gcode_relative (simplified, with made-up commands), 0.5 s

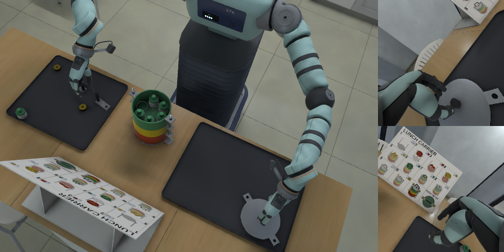R 632 -279 197, 10 16 -98, 99 -14 8, 17, tips 12 19 104, 13 60 106, 5 36 62. L 715 406 64, 0 0 -100, -98 17 0, 30, tips 13 -18 104, 20 -61 105, 5 -61 105. Base. Camera 1118 222 1125, -48 -13 -87, -40 91 8

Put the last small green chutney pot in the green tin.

T1 G91 G1 X41.3 Y-105.9 Z-18.9 A4.8 B0.4 C-18.0 S16.7
T2 G91 G1 X0.0 Y0.0 Z0.0 A0.0 B0.0 C0.0 S29.8
